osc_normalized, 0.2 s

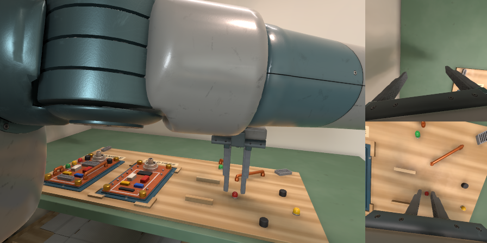R 460 -396 37, 0 0 -100, -11 -99 0, 31. L 804 275 112, 0 0 -100, 8 -100 0, 128. Base. Camera -135 -332 328, 97 13 -20, 14 -99 3

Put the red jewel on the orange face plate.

[-0.011, -0.003, -0.049, 0.000, 0.000, 0.000, 0.51, 0.000, 0.000, 0.000, 0.000, 0.000, 0.000, -1.00, 0.000, 0.000, 0.000]
